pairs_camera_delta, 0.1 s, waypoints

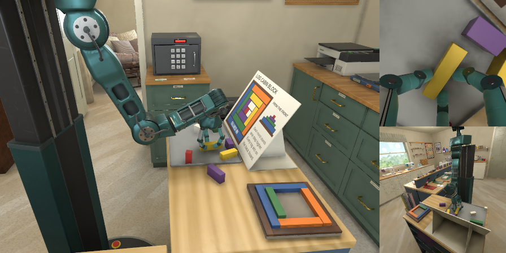R 80 71 1072, 2 86 52, 24 50 -83, 34, tips 0 -26 153, 22 13 153, -21 12 152. Base. Camera 589, 0 -89 -46

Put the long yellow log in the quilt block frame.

position x=+0 y=+0 z=+0 rotation rx=-0.1 ry=+0.3 rz=+0.3 grip=-5 thumb thumb_x=+0 thumb_y=+4 thumb_z=-1 index index_x=-4 index_y=-2 index_z=-2 middle middle_x=+3 middle_y=-2 middle_z=-1 | base forward=+0 left=+0 turn_left=+0.0
